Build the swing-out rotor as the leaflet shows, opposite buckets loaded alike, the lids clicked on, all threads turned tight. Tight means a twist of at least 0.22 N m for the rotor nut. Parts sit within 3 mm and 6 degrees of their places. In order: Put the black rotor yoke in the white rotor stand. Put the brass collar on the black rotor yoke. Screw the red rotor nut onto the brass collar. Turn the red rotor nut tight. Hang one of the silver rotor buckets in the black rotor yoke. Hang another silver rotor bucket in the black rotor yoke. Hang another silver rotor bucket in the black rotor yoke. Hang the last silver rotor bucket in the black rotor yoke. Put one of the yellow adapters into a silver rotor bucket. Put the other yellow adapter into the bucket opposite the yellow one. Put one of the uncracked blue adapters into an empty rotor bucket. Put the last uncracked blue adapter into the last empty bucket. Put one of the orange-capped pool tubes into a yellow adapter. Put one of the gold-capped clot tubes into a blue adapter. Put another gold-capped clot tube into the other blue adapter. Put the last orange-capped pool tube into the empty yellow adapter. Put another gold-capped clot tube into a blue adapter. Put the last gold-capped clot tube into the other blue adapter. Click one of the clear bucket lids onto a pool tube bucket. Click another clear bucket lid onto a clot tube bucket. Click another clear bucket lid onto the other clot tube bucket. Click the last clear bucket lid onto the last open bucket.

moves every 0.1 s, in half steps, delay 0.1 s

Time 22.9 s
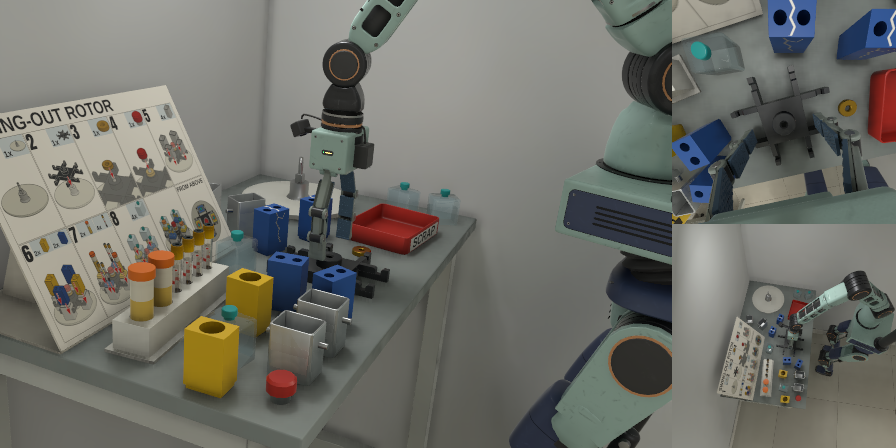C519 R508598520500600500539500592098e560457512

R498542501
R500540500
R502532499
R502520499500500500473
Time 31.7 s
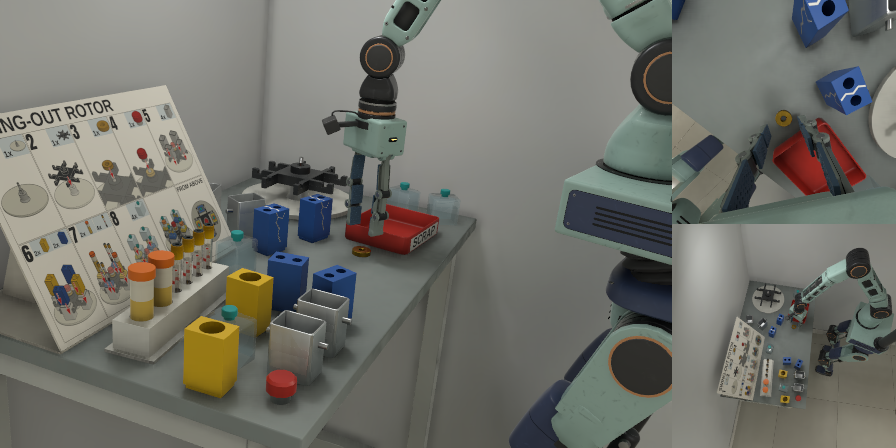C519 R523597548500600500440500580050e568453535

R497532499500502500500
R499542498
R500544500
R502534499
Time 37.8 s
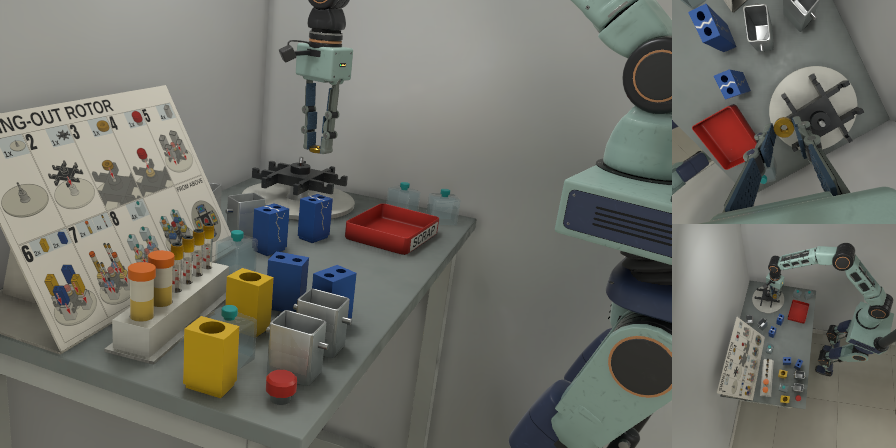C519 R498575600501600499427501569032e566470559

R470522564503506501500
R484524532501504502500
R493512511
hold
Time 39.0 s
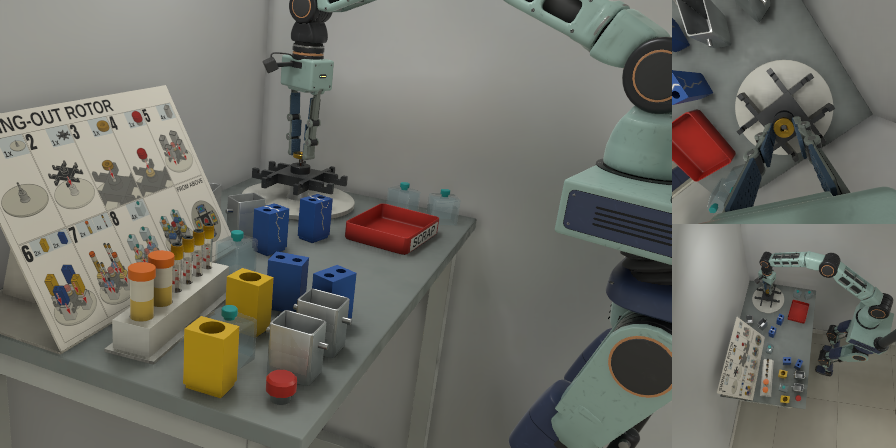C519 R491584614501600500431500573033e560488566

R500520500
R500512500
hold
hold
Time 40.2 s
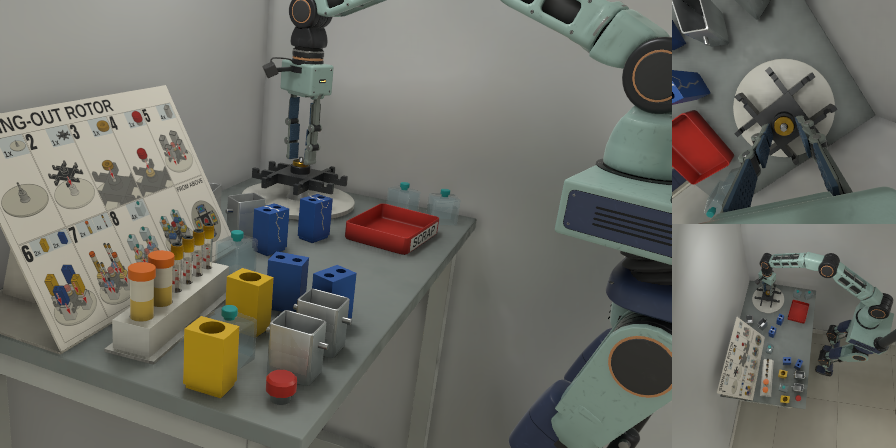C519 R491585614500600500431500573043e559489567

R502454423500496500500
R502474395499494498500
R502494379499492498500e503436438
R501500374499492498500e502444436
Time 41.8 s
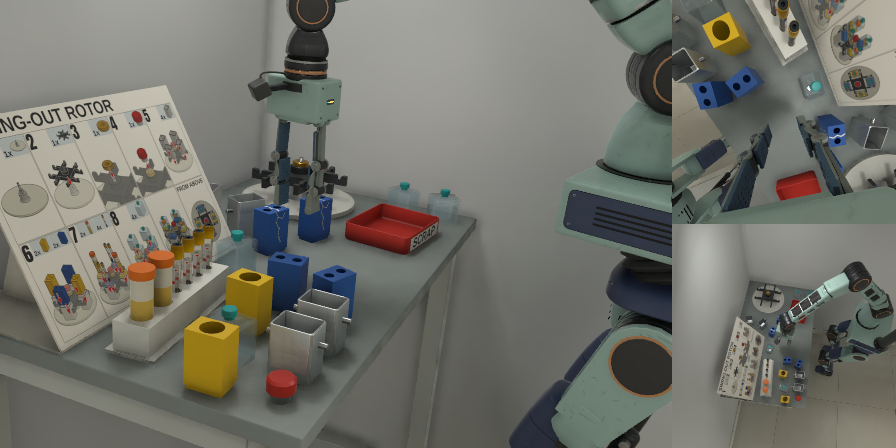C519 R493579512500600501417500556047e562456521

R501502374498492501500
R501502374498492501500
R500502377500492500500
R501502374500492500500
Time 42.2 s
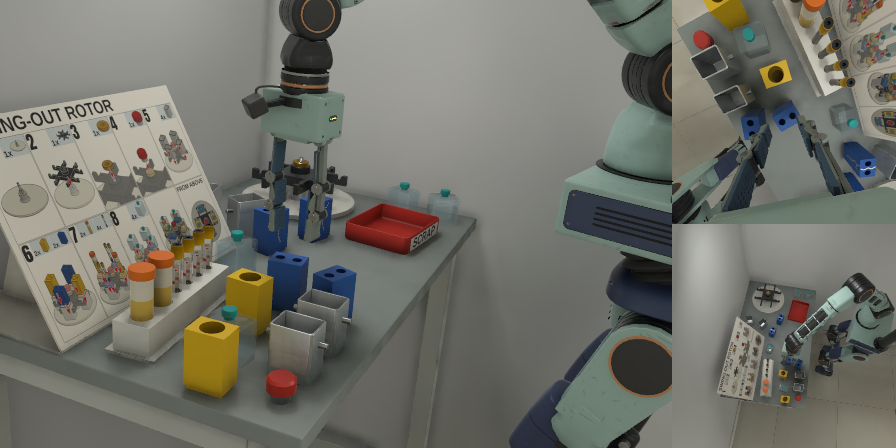C519 R493579484500600501414500551047e560457509

R502504376498492501500
R502504376498492501500
R502508376500492500500
R502516376500492500500
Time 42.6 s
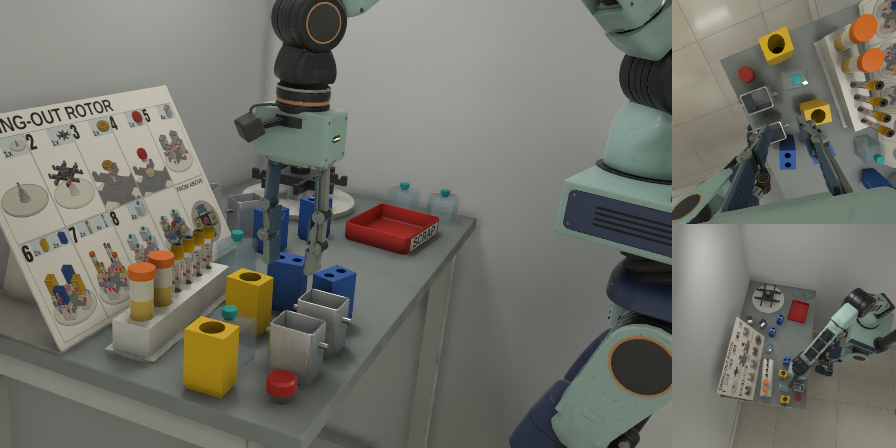C519 R494580456500600501411499546047e558462495

R501532386498494501500
R501548402498494501500
R500552428
R500546463498498501500
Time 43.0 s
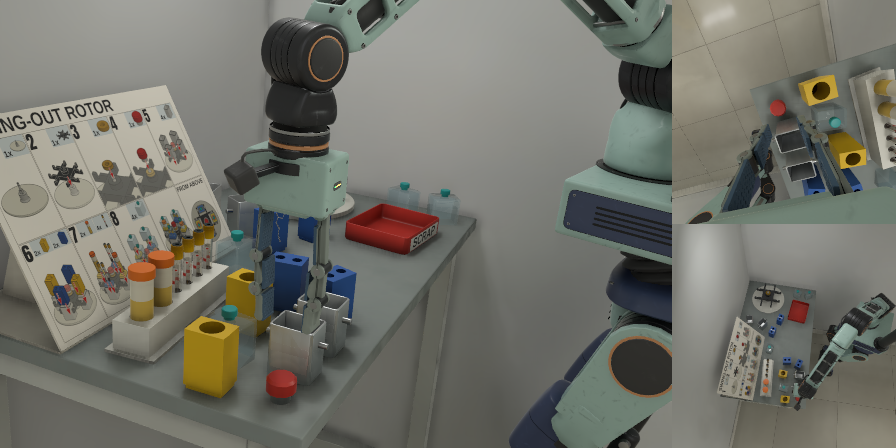C519 R494588433500600501409500541047e554473481

R500532488
hold
hold
hold
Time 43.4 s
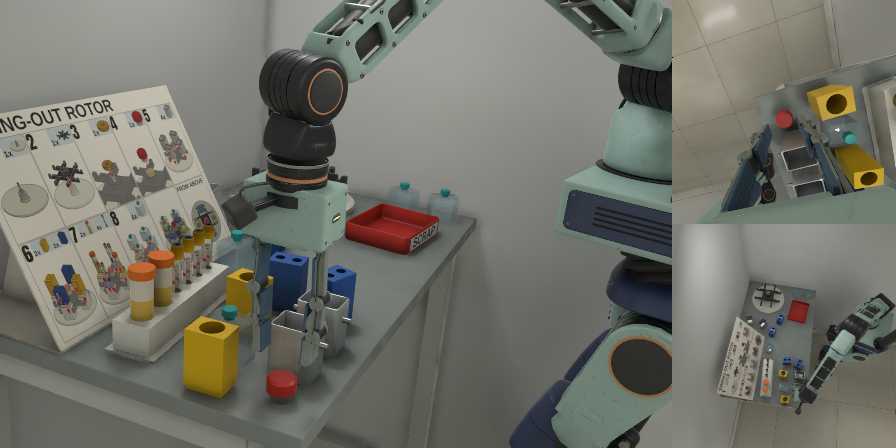C519 R494594430500600500409500541047e552479477

R498518501
R498536501500498500500
R498546501
R497544499
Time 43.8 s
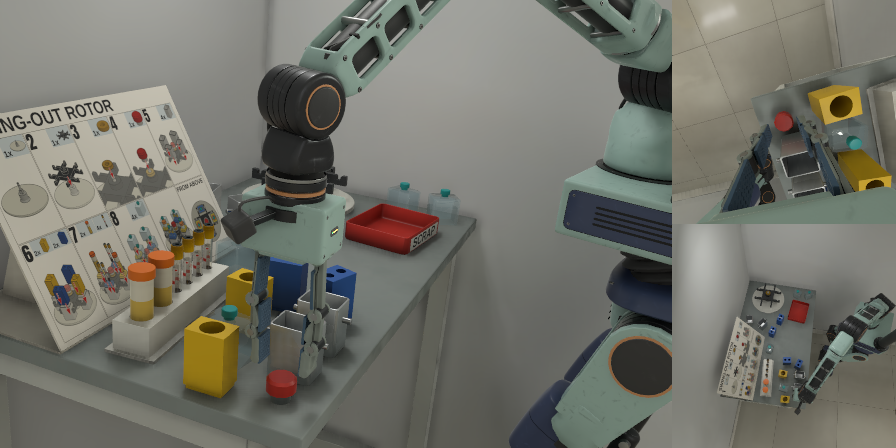C519 R494599430500600500408500540047e551481477

R500536500
R500524500498500501478
hold
hold
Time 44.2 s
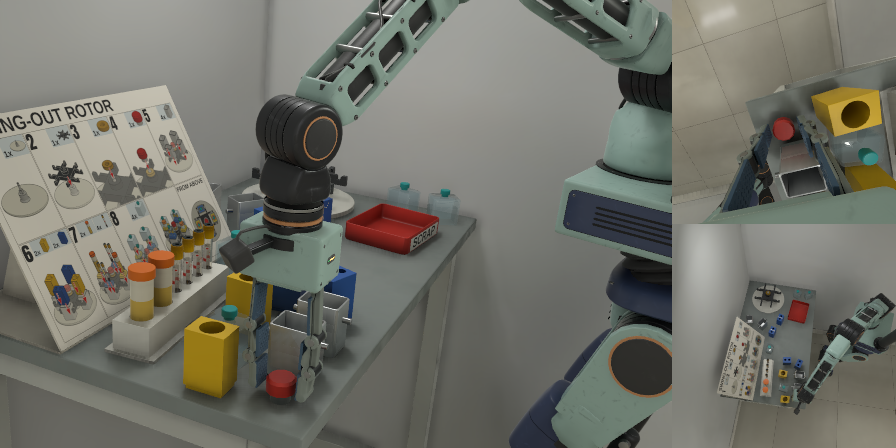C519 R494606430500600500408500540044e549485476

R500500500
hold
hold
R500496500
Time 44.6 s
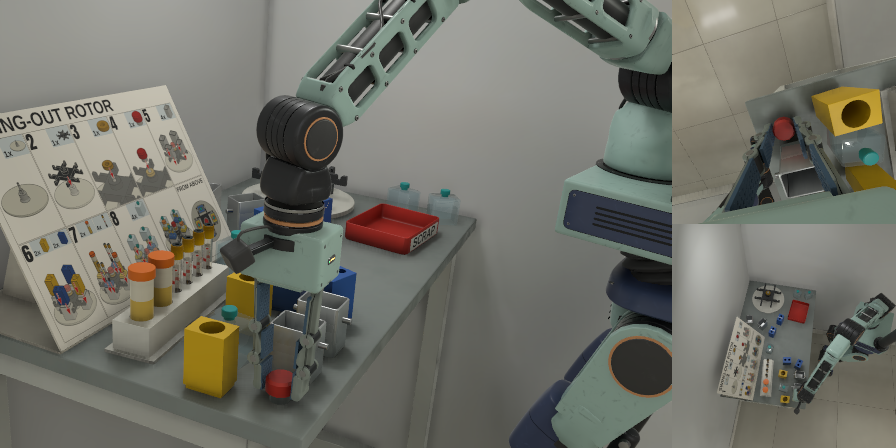C519 R494606430499600500408500540034e549485476

R498474501
R498446501
R498410508
R498388517
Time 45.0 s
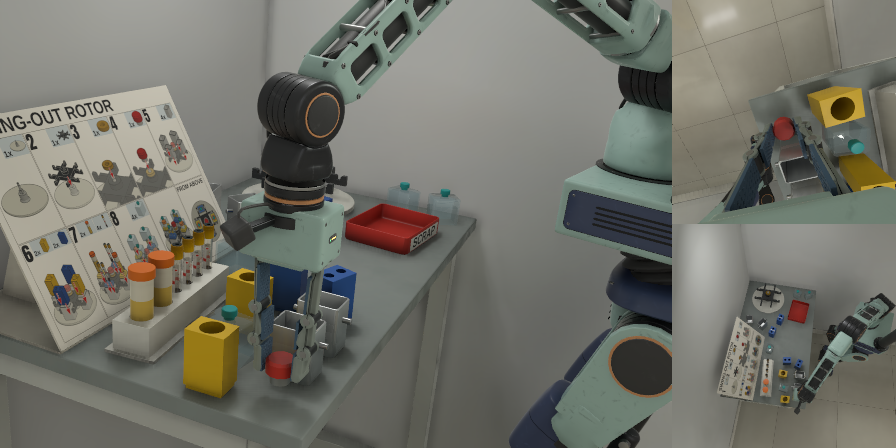C519 R494598430499600500408499540034e551482477

R495378531
R489386548
R485398569
R484414588
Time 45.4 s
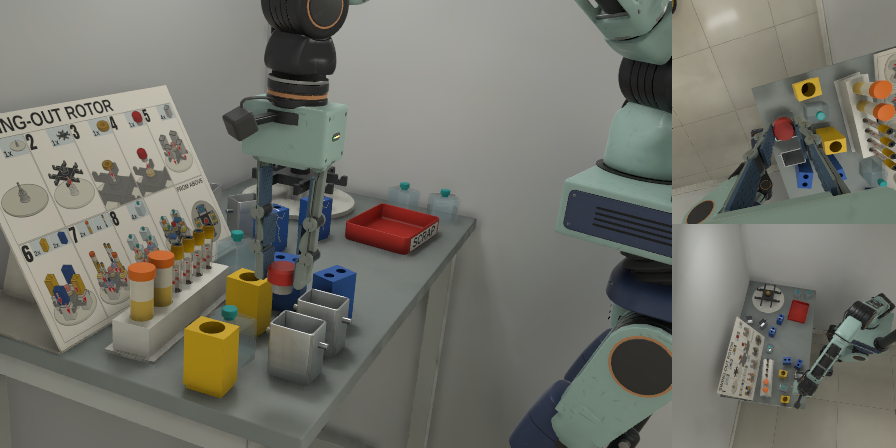C519 R492572439499600499408499540034e557467485

R481434603
R478454614e517468550
R480474620e512476549
R482488624502502499500
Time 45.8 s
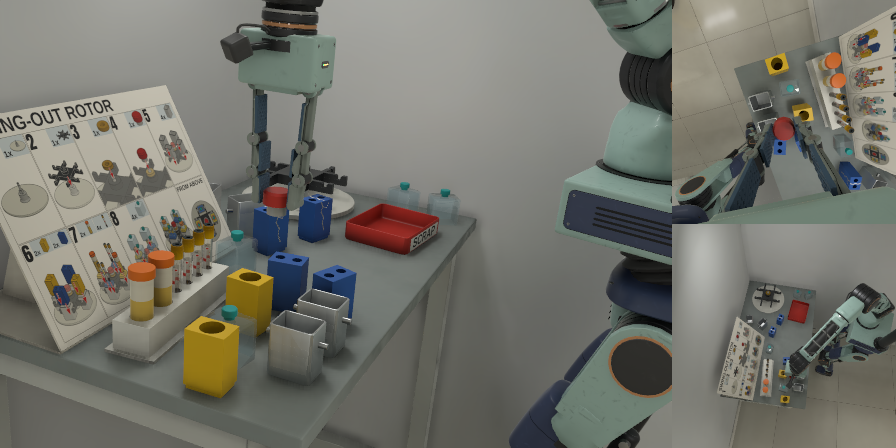C519 R487559462499600499408500540034e561458497

R484502627
R486512628502500499500
R488514627
R490514626
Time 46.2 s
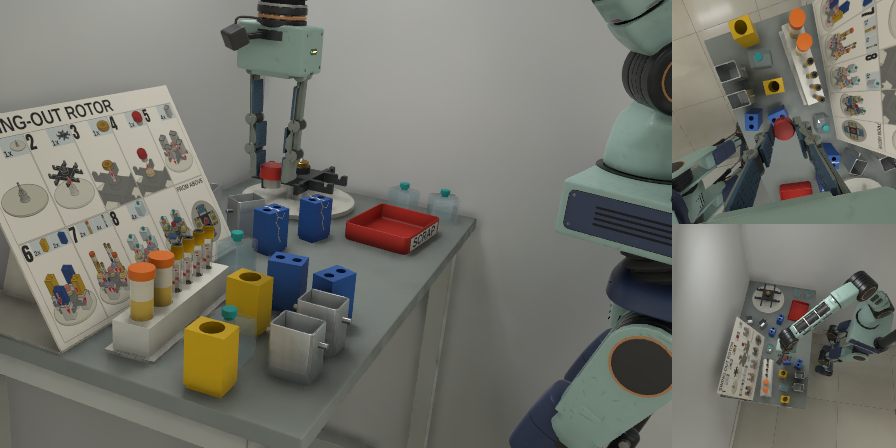C519 R484559490500600500408500540034e562455509

R493514627
R494514626
R496514625
R497514627
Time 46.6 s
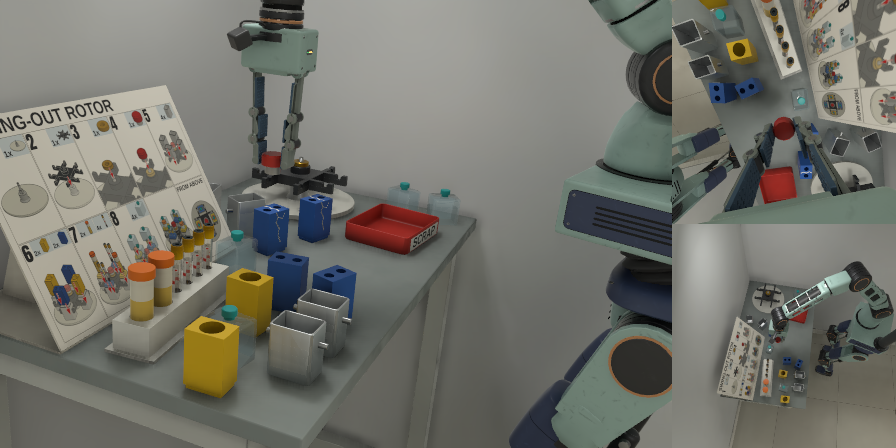C519 R483563518500600500408500540034e562456521

R500514627
R501514626
R506516626
R506514626
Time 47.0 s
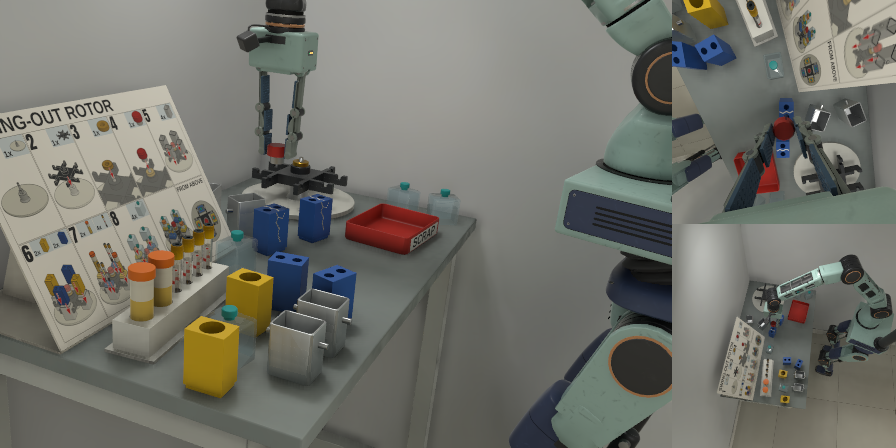C519 R483566546500600500408500540034e562459533

R509514627
R510514626
R512514625
R514514624
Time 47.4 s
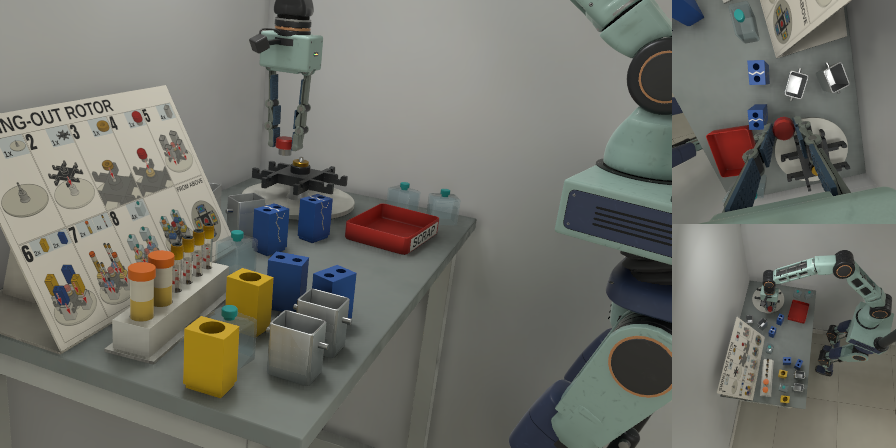C519 R485569574500600500408500540034e561465546

R518514626
R518514623
R518514615
R517516601
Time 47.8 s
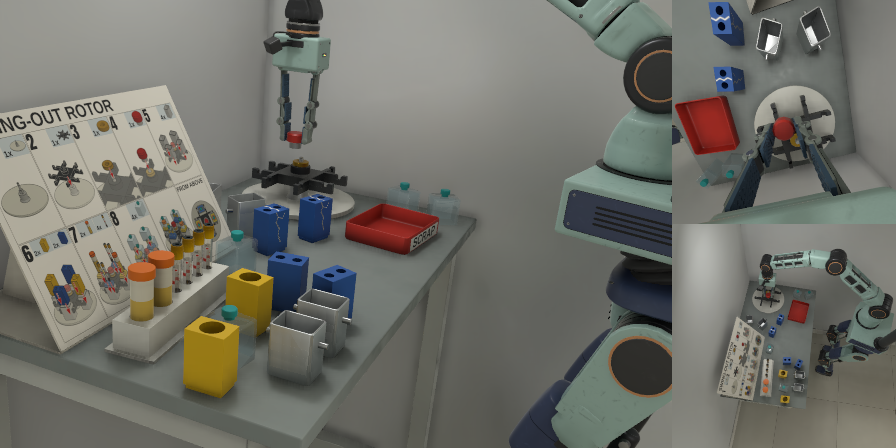C519 R489572602500600500409501540034e562476559

R513524566
R507528535
R502518511
hold
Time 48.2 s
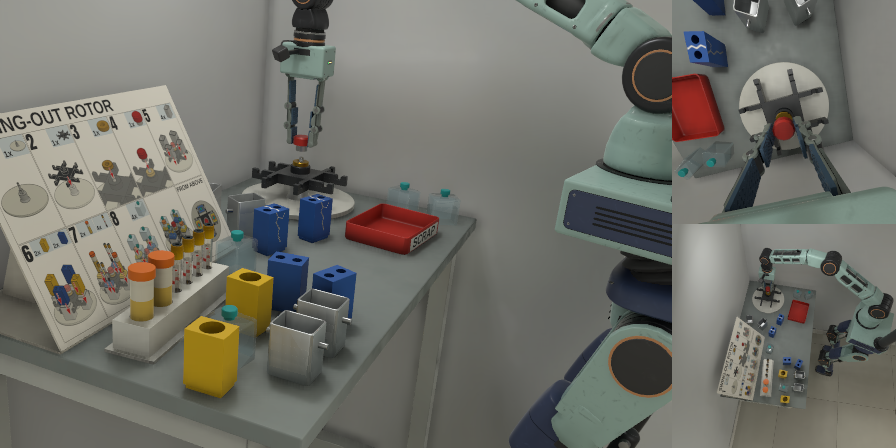C519 R491577615500600500409500540034e561485566

R500500500
hold
hold
hold
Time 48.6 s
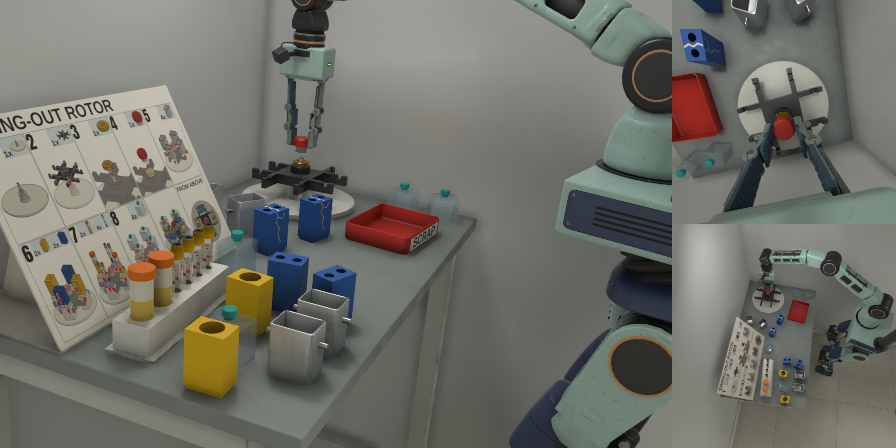C519 R491577615500600500409500540034e561486567

hold
hold
R502500499
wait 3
R500506500
R500512500
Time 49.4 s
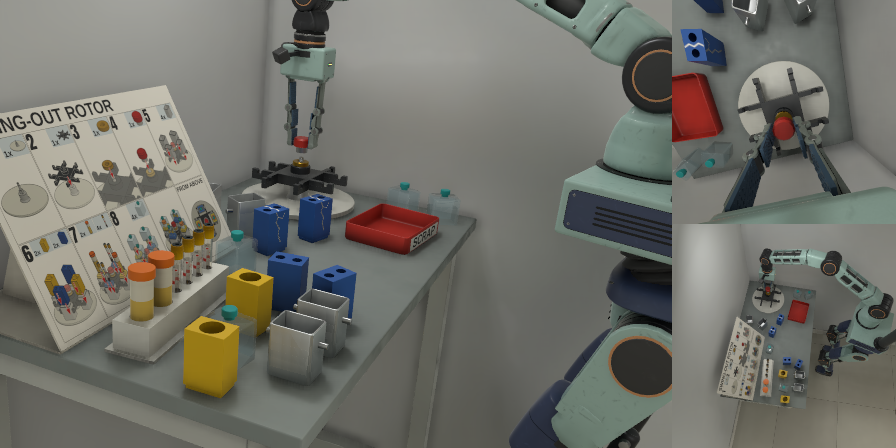C519 R491578614500600500409500540034e561485566

R500516500
R500516500
R500510500
hold
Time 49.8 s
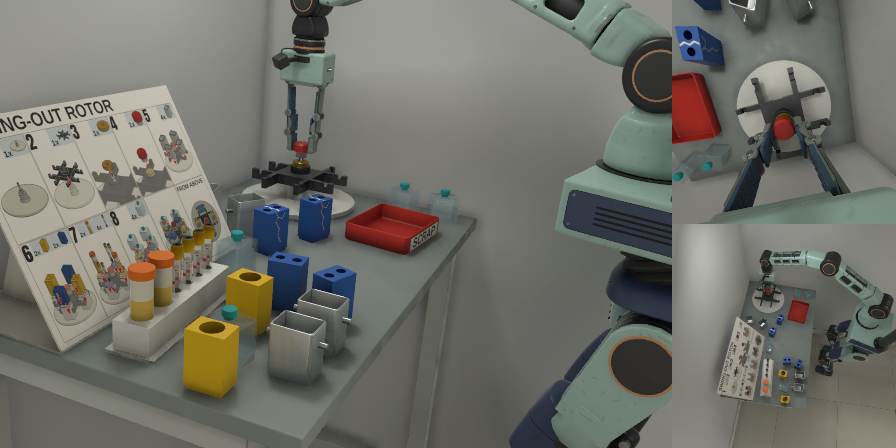C519 R491581614500600500409500540034e561487567

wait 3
R498500501
hold
hold
R498500501500548500500
R498500501500596500500
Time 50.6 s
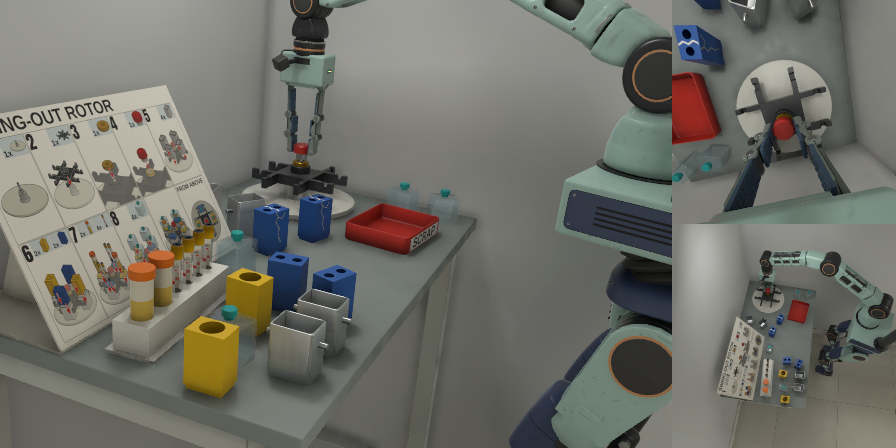C519 R491581614500600500411500545034e561487567

R498500501500612500500
R498500501500614500500
R498500501500616500500
R497500502500616500500
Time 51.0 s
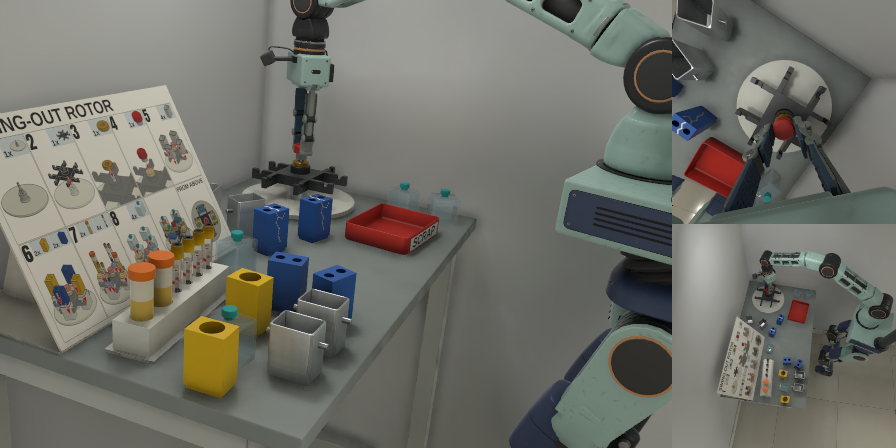C519 R491581614500600500474500597034e559486564

R497500502500614500500
R497500502500616500500
R497500502500614500500
R497500502502616499500
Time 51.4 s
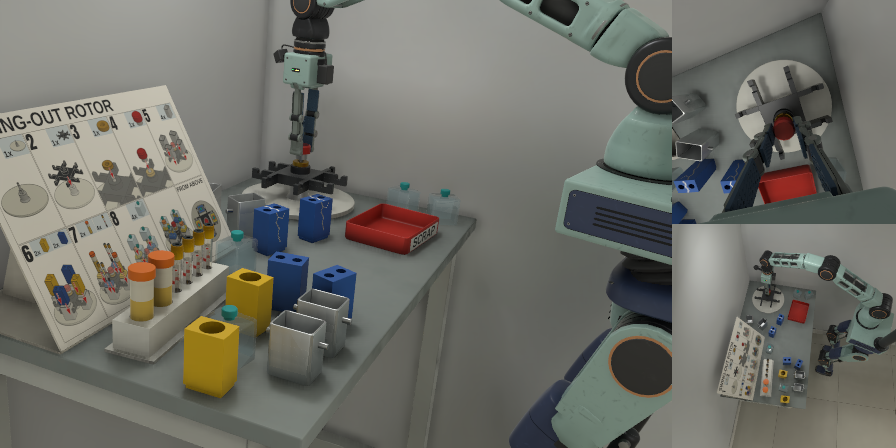C519 R491581614500600500557500582034e556486561

R497500502502616499500
R497500502502616499500
R497500502502616499500
R497500502502616499500
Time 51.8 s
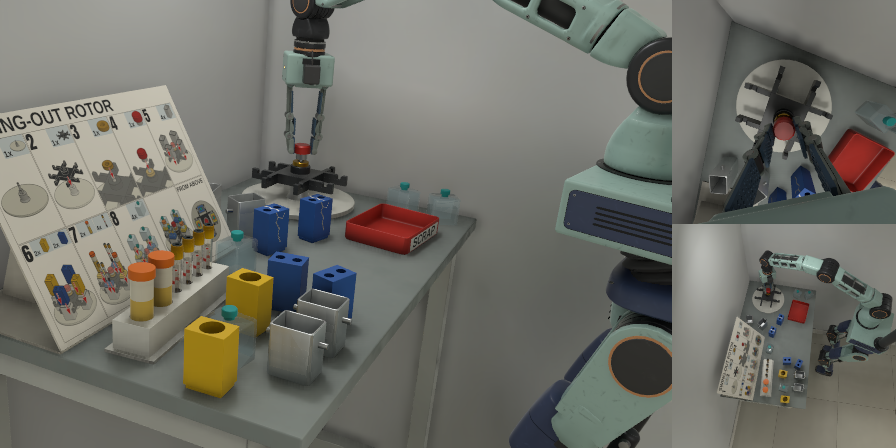C519 R491581614500600500599500510034e554487558

R497500502502616499500
R497500502502614499500e484510480
R497500502500616500500
R497500502500614500500
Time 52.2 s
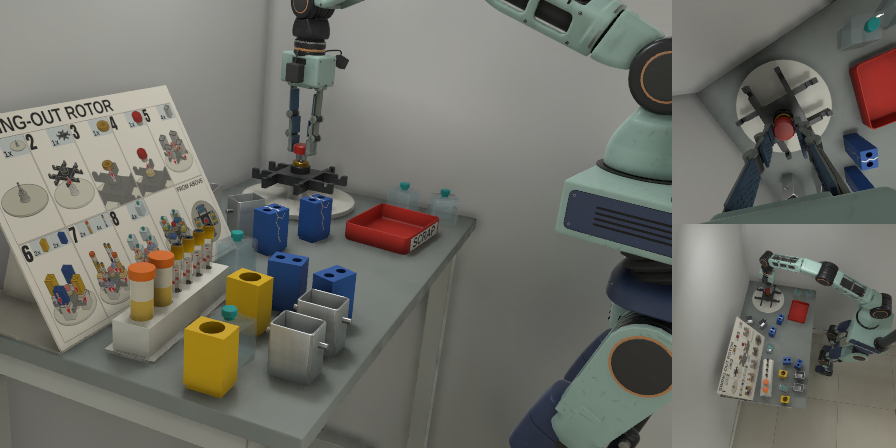C519 R491581614500600500572500430034e551488554

R497500502500616500500
R497500502500616500500
R497500502500614500500
R497500502500610500500
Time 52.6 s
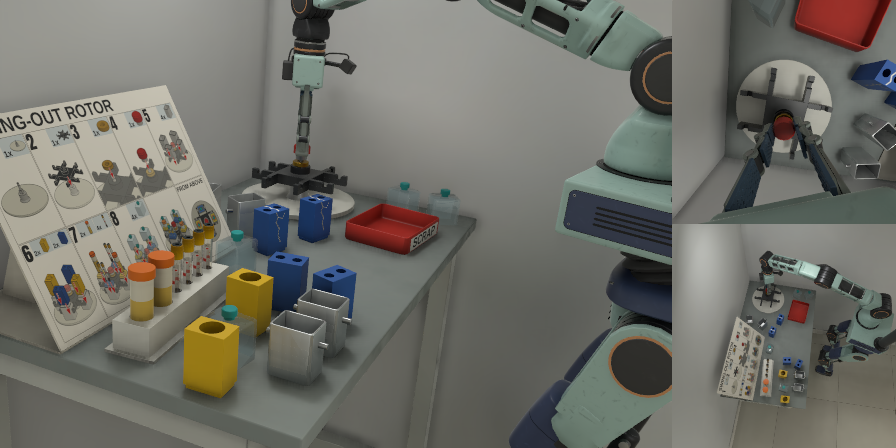C519 R491581614500600500493500400034e549489551

R497500502500580500500
R497500502500548500510
R497500502500522500509
R497500502500508500500
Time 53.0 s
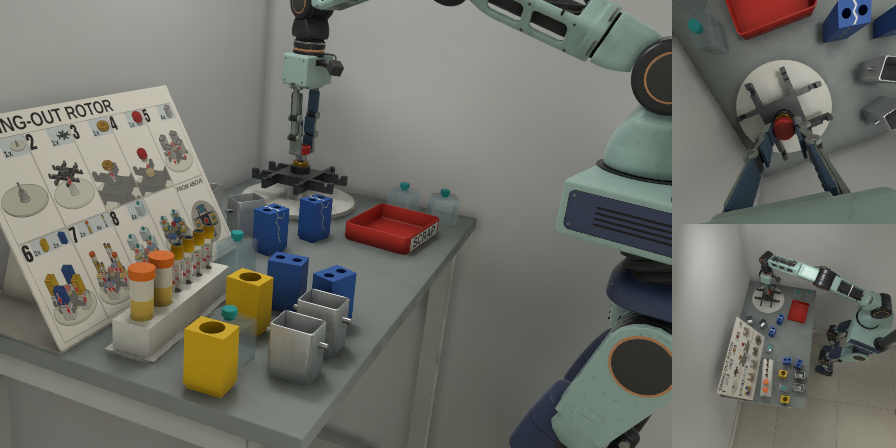C519 R491581614500600500444500417034e548491550

hold
hold
hold
hold
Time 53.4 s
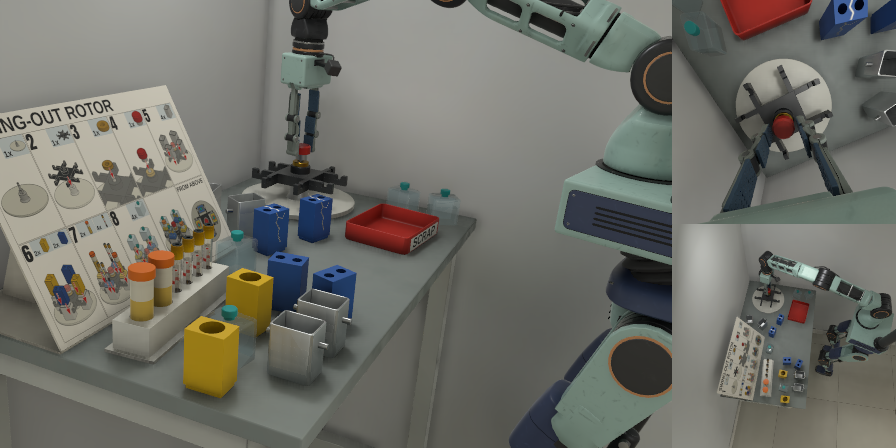C519 R491581615500600500443500418043e547492550

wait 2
R500500500500452500500
R500500500500406500500
R500500500500388500500
R502500499500390500500
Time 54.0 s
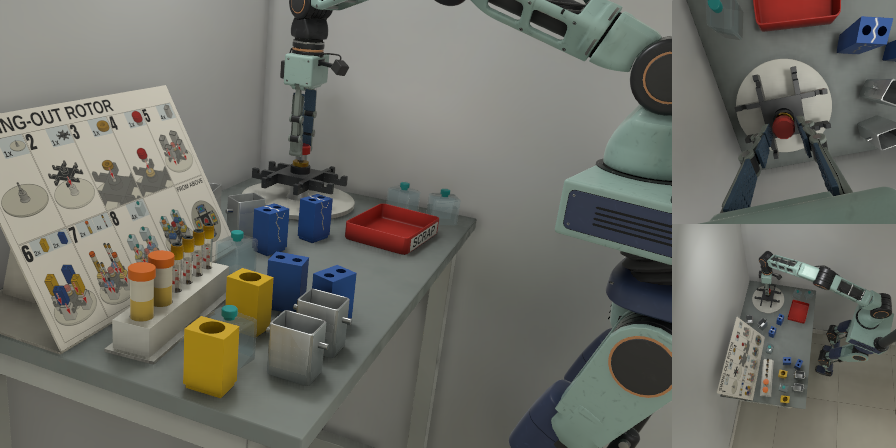C519 R491581615500600500475501403043e548491551

R502500499500390500500
R500500500500388500500
R500500500500388500500
R500500500500390500500
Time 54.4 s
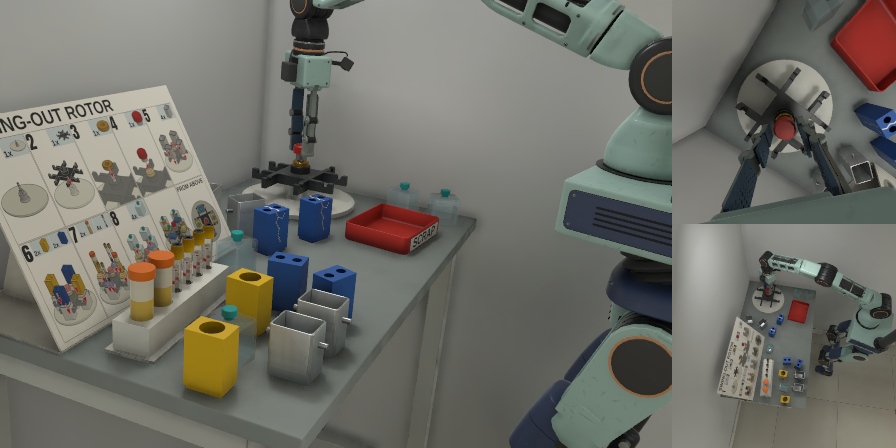C519 R491581615500600501557500418043e551488554

R500500500500390500500e506498510
R500500500500388500500
R500500500500388500500
R500500500499390498500
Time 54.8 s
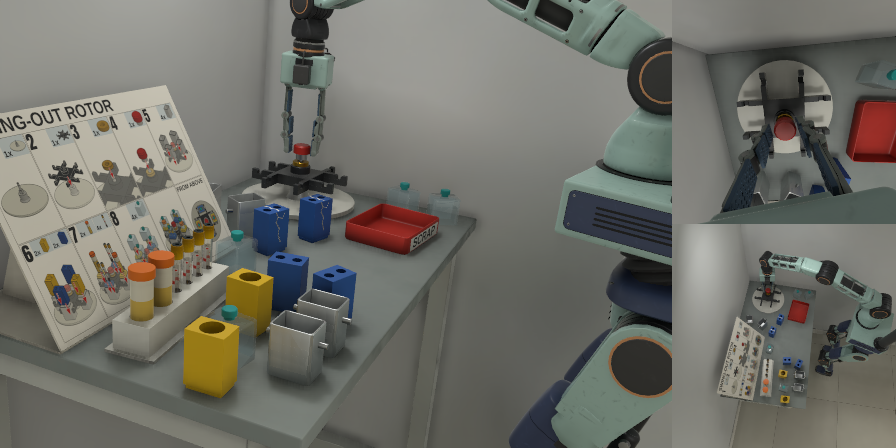C519 R491581614500600501599500489043e553487556

R500500500499388498500
R500500500500388500500
R500500500500388500500
R502500499500388500500
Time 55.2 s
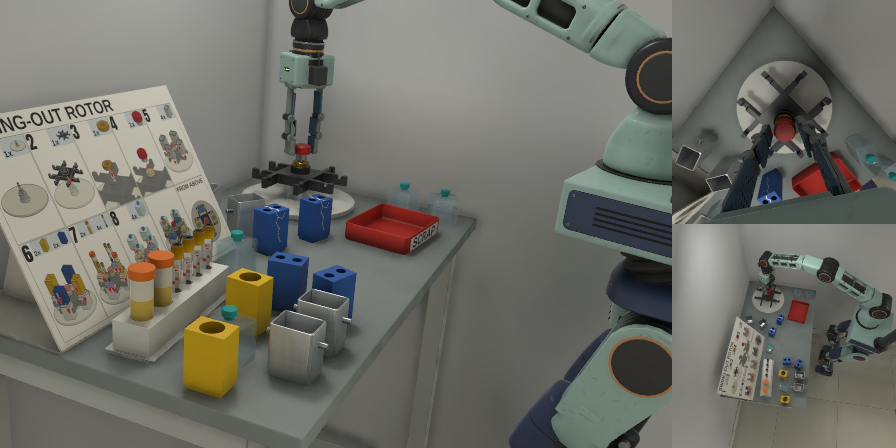C519 R491581615500600500574500567043e555487559

R500502500500388500500
R501500502500388500500
R500500500500390500500
R500500500500388500500
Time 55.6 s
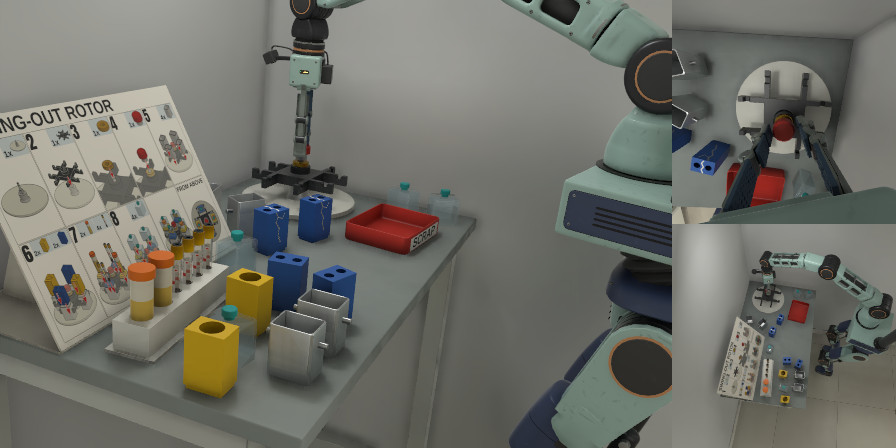C519 R491581615500600501498499600043e558486563

R500500500500388500500
R500500500500390500500
R500500500500390500500
R502500499500390500500
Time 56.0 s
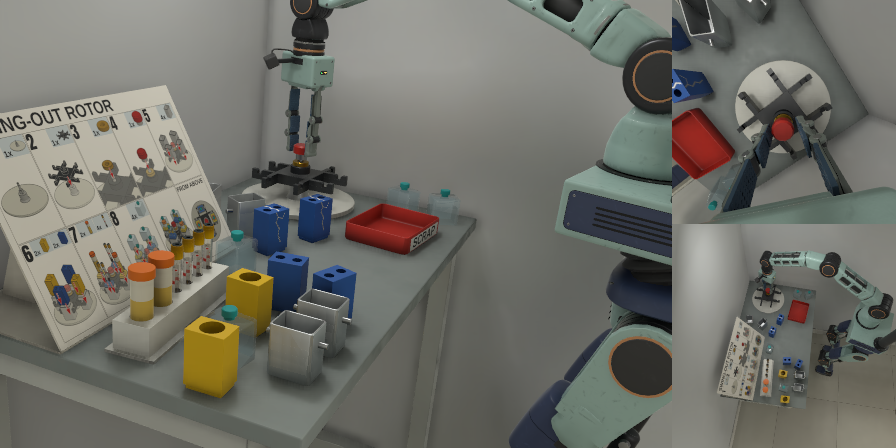C519 R491581615500600501423499564043e560487566

R500500500500390500500
R500500500500388500500
R500502500500388500500
R500500500500392500500
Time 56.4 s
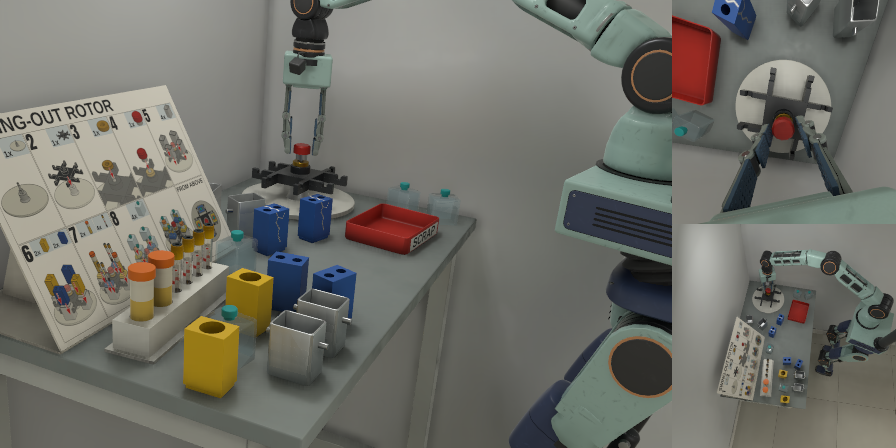C519 R491581615500600500401500486043e563488569

R500500500500422500500
R500500500500452500481
R500500500500478500500
hold
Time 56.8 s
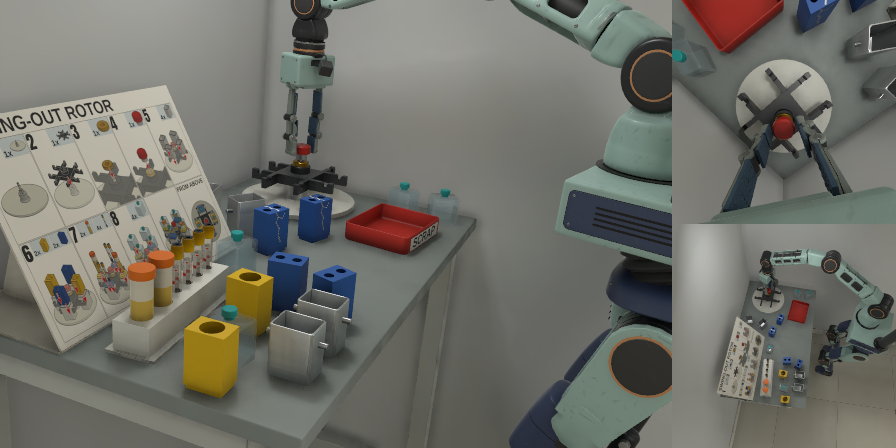C519 R491581615500600500428500431042e564489571

hold
hold
hold
hold
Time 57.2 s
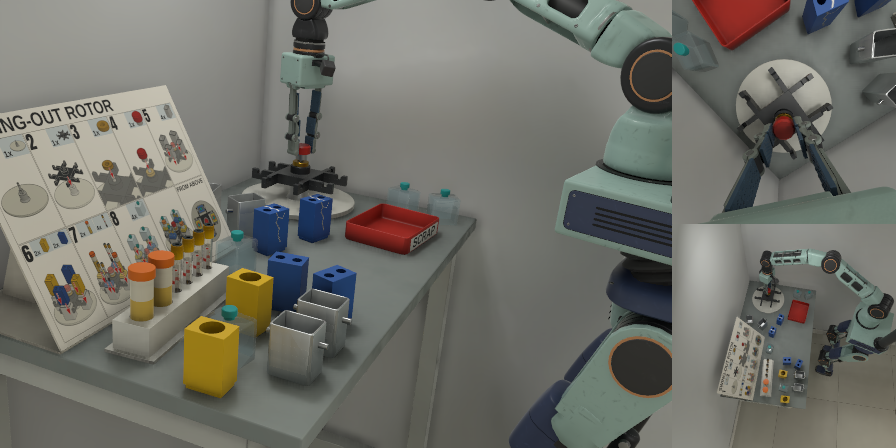C519 R491581615500600500429500429034e564489572

hold
R500500500500548500500
R500500500500594500500
R499500498500610500500
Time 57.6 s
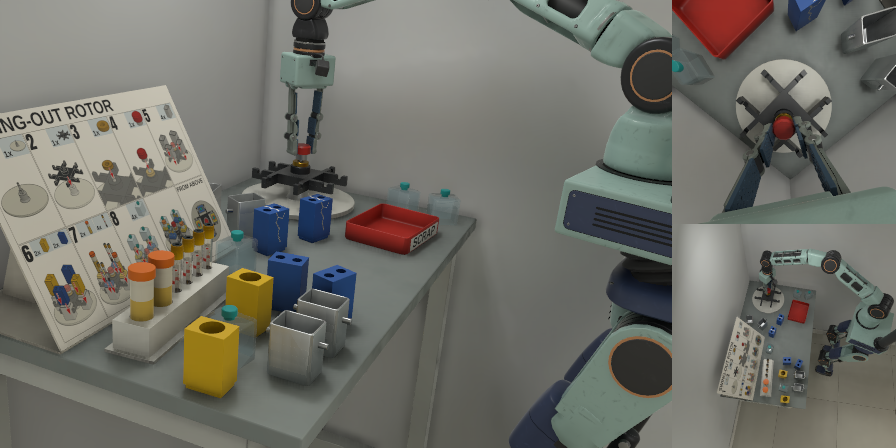C519 R491581615500600500414500449034e564488571

R499500498500610500500
R499500498500612500500
R497500499500612500500
R497500499500612500500
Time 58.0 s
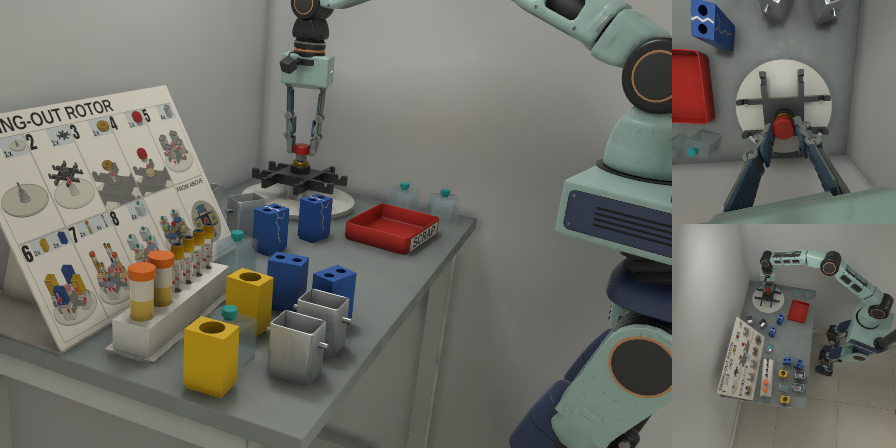C519 R491581615500600500405500531034e562487568

R497500499500612500500
R497500499500612500500
R496500500500610500500
R496500500500610500500
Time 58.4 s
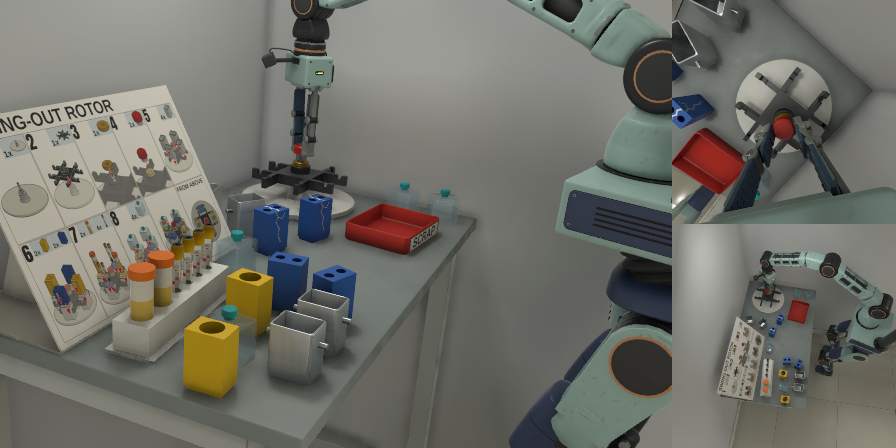C519 R492581614500600500461500592034e559486565

R496500500500612500500
R496500500500612500500
R494500501500612500500
R495500503500612500500
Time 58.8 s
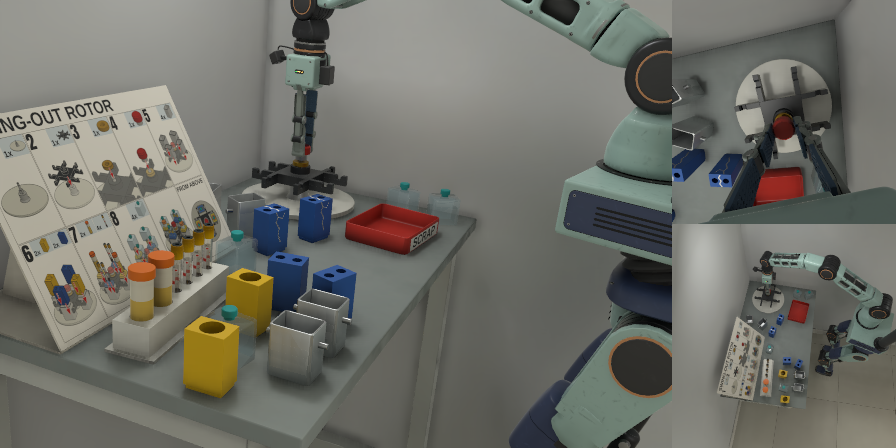C519 R492582614500600500544500590034e557486561

R495500503501610502500e484502480
R495500503501610502500
R495500503501610502500
R496500505503612501500
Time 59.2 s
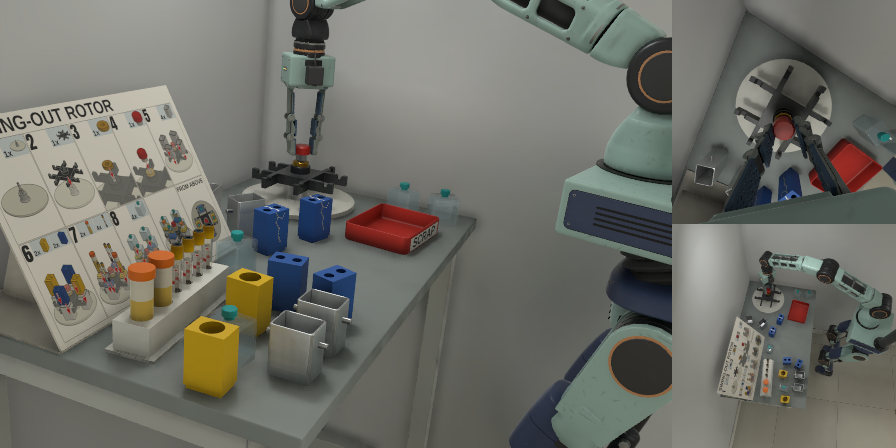C519 R491582614500600500596500527034e554487558

R498500504502614499500
R498500504503612501500
R498500504502610499500
R498500504502612499500
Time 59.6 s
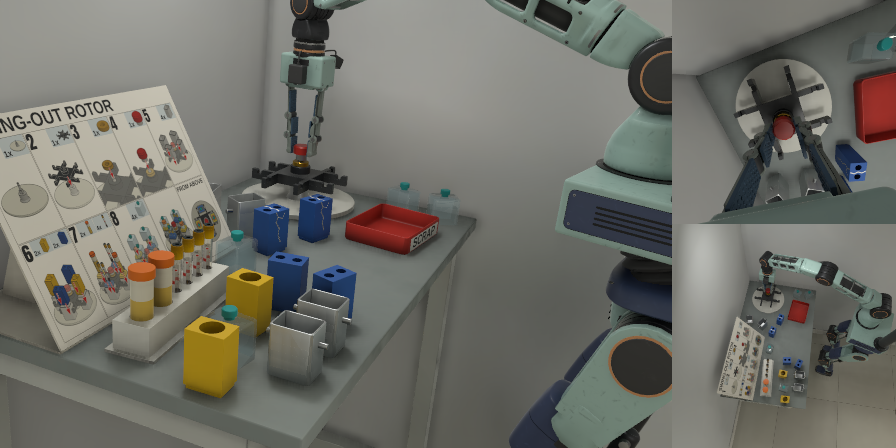C519 R491582614500600500584500445034e551488555

R498500504502612499500
R499500503502610499500
R499500503500612500500
R499500503500612500500
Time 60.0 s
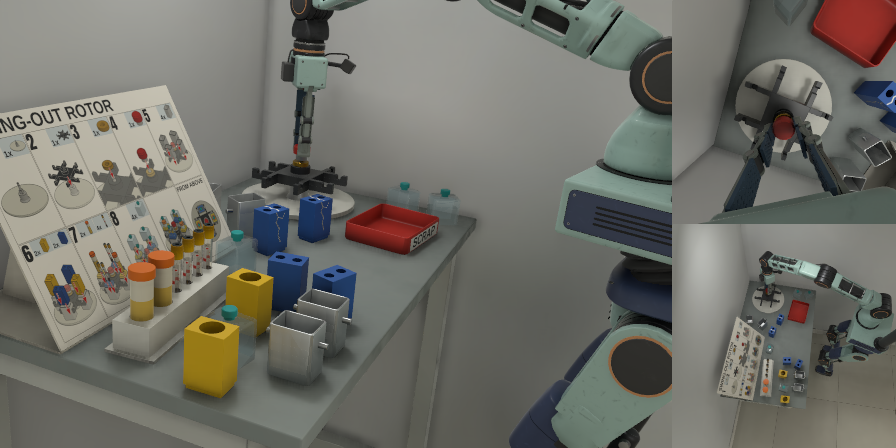C519 R491582614500600500514500401034e549490552

R498500501500608500500
R498500501500578500500
R498500501500546500510
R498500501500522500509
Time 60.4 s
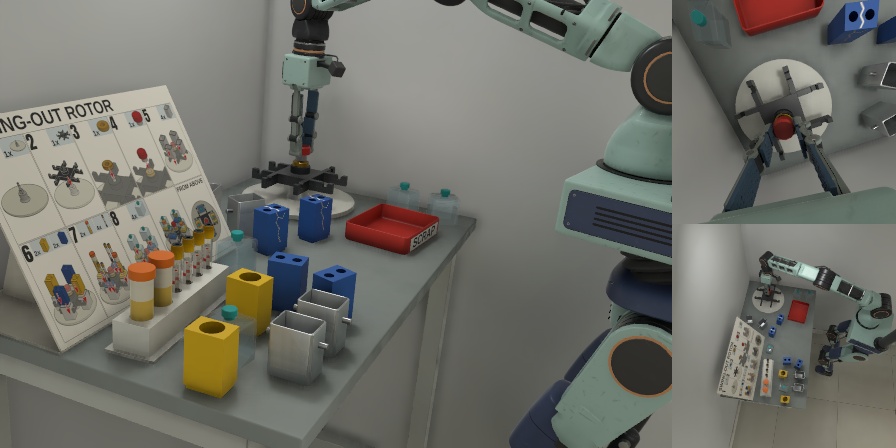C519 R491582615500600500448500415034e548491550

hold
hold
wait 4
R502500499
hold
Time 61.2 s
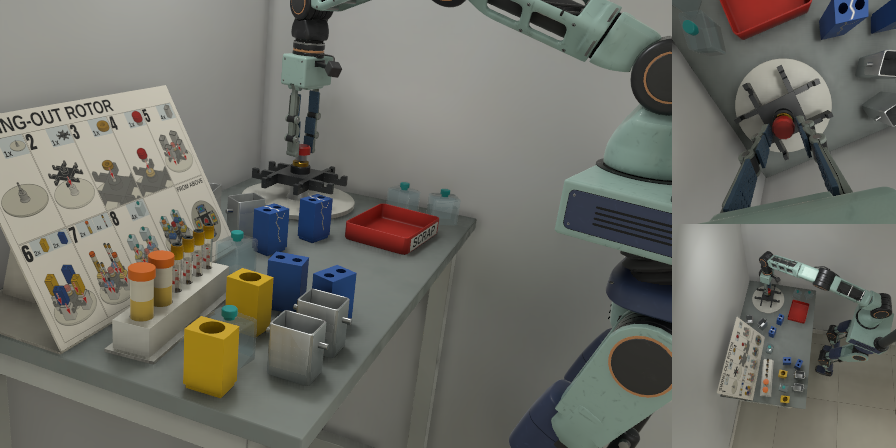C519 R491582615500600500443500418043e547491550

hold
hold
R500500500500452500500
R500500500500406500500
R500500500500390500500
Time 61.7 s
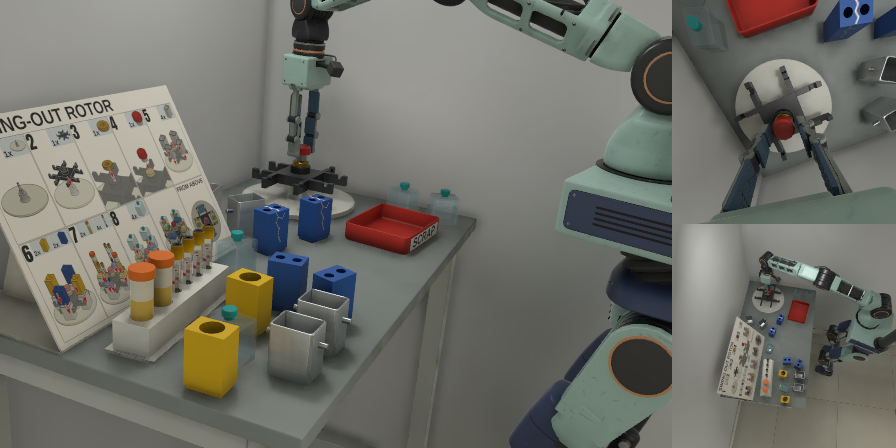C519 R491582614500600500455500410043e548491550

R500500500500388500500
R500500500500388500500
R500500500500388500500
R501500502500388500500
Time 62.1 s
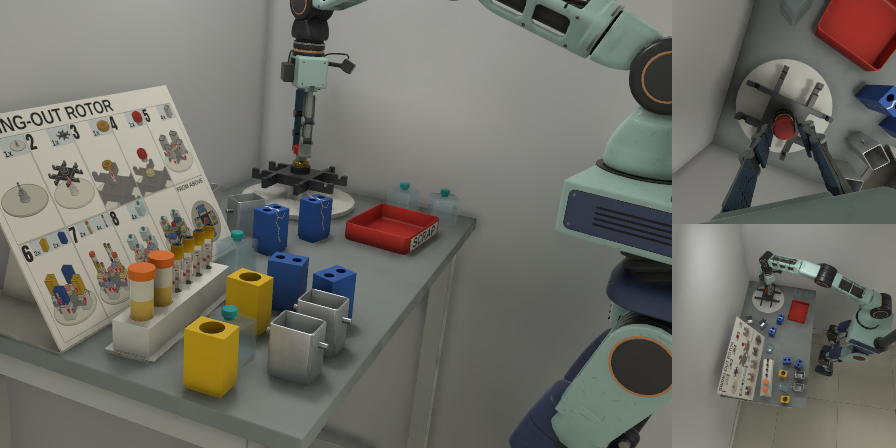C519 R491582614500600500538500407043e550489553

R500500500500388500500
R500500500500388500500e507496508
R500500500500390500500
R500500500500390500500
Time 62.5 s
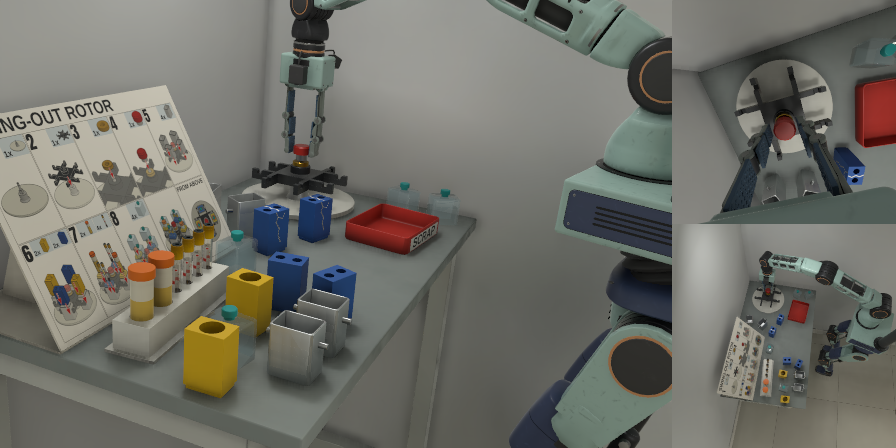C519 R491582614500600500595500468043e552488555

R500500500500388500500
R502500499500388500500
R502500499500390500500
R500500500500388500500
